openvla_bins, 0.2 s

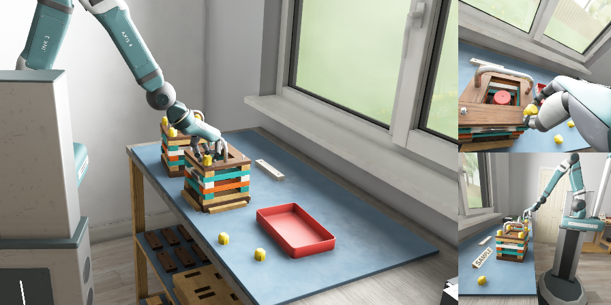R -61 16 1360, -1 80 59, 100 4 -4, 11, tips 16 28 124, 15 65 125, 7 44 72. Base. Camera 714, 3 -92 -38

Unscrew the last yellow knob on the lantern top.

128 128 129 80 64 92 0 128 130 127 128 125 127 128 128 127 128 128 128
